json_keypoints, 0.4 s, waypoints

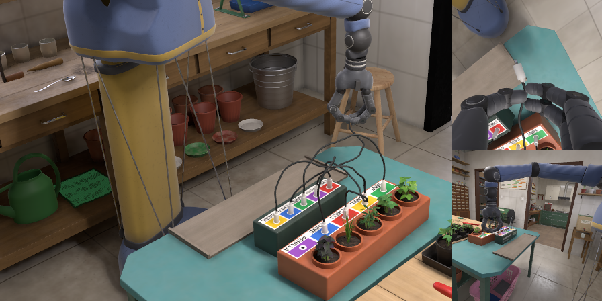R 814 -114 964, -5 -4 -100, 82 58 -7, 0, tips 0 -11 159, 15 7 161, -15 7 161. Base. Camera 1501 -1843 1878, -49 73 -47, 85 52 -7
{"arm": {"points": [821.0, -108.8, 1083.3, 806.3, -119.3, 964.3, 822.6, -107.8, 962.9], "thumb": [0.0, -10.8, 159.3], "index": [15.2, 6.8, 160.8], "middle": [-15.2, 6.9, 160.6]}, "base": [0.0, 0.0, 0.000]}

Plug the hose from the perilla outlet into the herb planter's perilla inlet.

{"arm": {"points": [749.8, -117.5, 1114.7, 735.3, -128.8, 995.7, 750.9, -116.4, 994.3], "thumb": [0.0, -5.3, 156.0], "index": [15.2, 2.5, 158.5], "middle": [-15.2, 2.6, 158.0]}}
